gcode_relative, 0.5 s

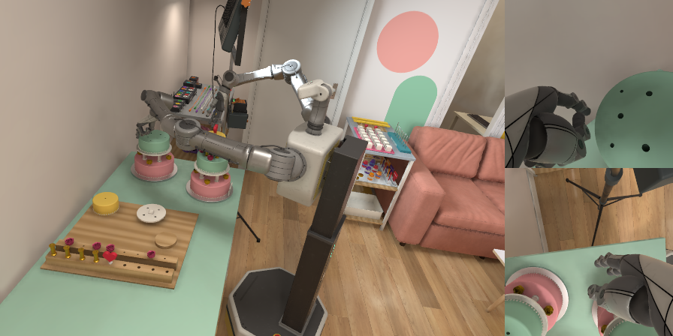R 713 -180 341, 32 85 -41, -15 -38 -91, 45, tips 26 88 116, 35 145 115, 6 155 121, -23 146 116. L 839 115 237, -14 -5 -99, -92 -37 15, 0, tips 27 -85 102, 31 -119 131, 5 -43 71, -11 -41 63. Base. Camera -246 1259 1027, 34 -79 -50, -87 -47 15

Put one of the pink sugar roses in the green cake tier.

T1 G91 G1 X0.0 Y0.0 Z0.0 A0.0 B0.0 C0.0 S45.0
T2 G91 G1 X0.0 Y-0.1 Z-20.8 A0.1 B-0.2 C-0.2 S0.0
